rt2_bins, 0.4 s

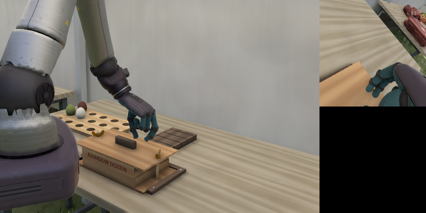R 382 234 134, 0 0 -100, 80 -60 0, 22, tips 15 28 124, 24 66 125, 6 65 125, -10 40 66, -21 39 59. Base. Camera 69 -654 515, 37 88 -29, 93 -37 3

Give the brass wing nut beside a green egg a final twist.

0 105 166 128 129 127 230 227 128 129 127 128 127 128 128 126 127 127 128 128 128 128 129 128 128 128
